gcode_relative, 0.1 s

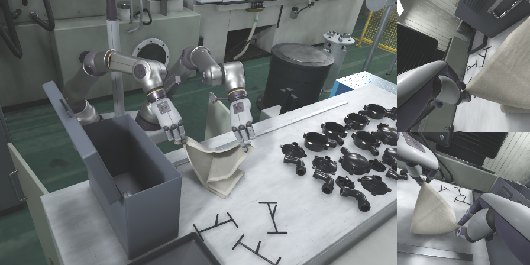R 617 155 133, 8 30 -95, 99 6 10, 0, tips 18 36 138, 23 54 138, 5 32 79, -11 28 70. L 704 354 145, 33 35 -88, -89 43 -16, 0, tips 17 -41 139, 23 -56 139, 5 -32 82, -11 -28 70. Camera 1432 -78 764, -77 28 -57, 29 95 8

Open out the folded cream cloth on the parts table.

T1 G91 G1 X-8.5 Y-2.1 Z14.9 A-0.7 B-1.0 C1.1 S0.3
T2 G91 G1 X-17.5 Y-0.9 Z13.9 A-2.2 B1.0 C3.6 S0.0
